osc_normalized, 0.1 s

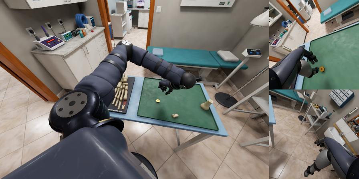R 383 -493 284, 0 0 -100, 99 -17 0, 96, tips 15 -12 123, 21 106 124, 4 106 125, -13 107 122, -28 104 102. L 515 237 134, 0 1 -100, -39 -92 -1, 16, tips 15 -31 125, 24 -62 125, 6 -62 125, -10 -41 66, -21 -39 60. Base. Head 51 48. Camera 100 61 592, 43 52 -74, 77 -63 0

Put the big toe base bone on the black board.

[0.000, 0.000, 0.000, 0.000, 0.000, 0.000, -1.00, 0.000, 0.000, 0.000, 0.000, 0.000, 0.000, 0.000, 0.000, 0.000, 0.000, 0.000, 0.000, 0.000, 0.000, 0.000, -0.021, -0.150, -0.077, -0.006, -0.002, -0.007, 0.67, 0.000, 0.000, 0.000, 0.000, 0.000, 0.000, 0.000, 0.000, 0.000, 0.000, 0.000, 0.000, 0.000, 0.000, 0.000, 0.000, 0.000, 0.000, 0.000, 0.000]
